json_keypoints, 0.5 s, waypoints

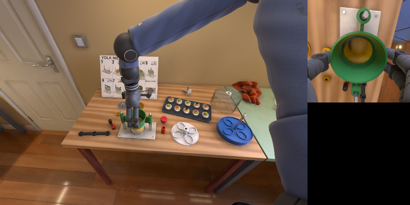R 590 3 120, -3 1 -100, -98 21 3, 97, tips 0 -62 176, 15 58 178, -15 57 178. Base. Camera 139 -17 620, 73 -12 -67, -17 -99 0
{"arm": {"points": [594.1, 2.2, 239.8, 647.3, -9.5, 117.8, 532.8, 15.2, 121.8], "thumb": [0.0, -62.2, 176.2], "index": [15.2, 57.8, 177.9], "middle": [-15.2, 57.2, 177.9]}, "base": [0.0, 0.0, 0.000]}

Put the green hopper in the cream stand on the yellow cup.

{"arm": {"points": [593.5, 2.0, 260.9, 659.1, -11.6, 138.8, 520.9, 17.5, 143.1], "thumb": [0.0, -72.8, 176.2], "index": [15.2, 71.3, 177.9], "middle": [-15.2, 71.7, 177.9]}, "base": [-0.2, -0.2, 0.000]}
